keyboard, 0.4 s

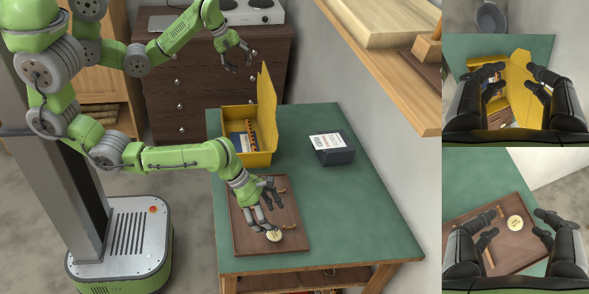R 141 790 555, 60 77 -22, -34 0 -94, 62, tips 18 -39 146, 18 39 147, -18 39 147, -18 -39 147. L 75 646 1150, 50 87 5, 86 -50 7, 34, tips 18 25 147, 18 -25 147, -18 -25 147, -18 25 146. Base. Camera 894, 0 68 73, 100 0 0

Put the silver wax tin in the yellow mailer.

R> d6 f9 s1
